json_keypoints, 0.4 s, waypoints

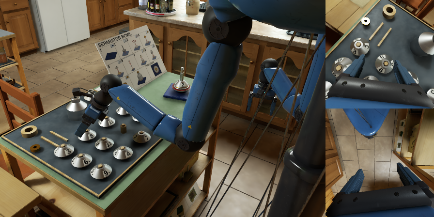R 360 -302 879, -2 1 -100, 75 66 -1, 94. L 466 514 965, 32 45 -83, 82 -57 1, 82. Base. Camera -429 647 1579, 75 -40 -53, -45 -89 2
{"right": {"points": [362.4, -303.2, 998.6, 317.3, -340.0, 879.1, 402.7, -264.5, 878.1]}, "left": {"points": [427.2, 460.6, 1065.4, 507.3, 485.3, 965.6, 424.2, 543.7, 965.0]}, "base": [0.0, 0.0, 0.000]}

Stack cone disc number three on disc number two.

{"right": {"points": [362.6, -303.1, 998.5, 317.5, -340.0, 879.1, 402.8, -264.4, 878.0]}, "left": {"points": [408.5, 547.8, 1052.0, 483.2, 585.9, 952.3, 391.6, 629.9, 952.2]}, "base": [0.0, -0.1, 0.000]}
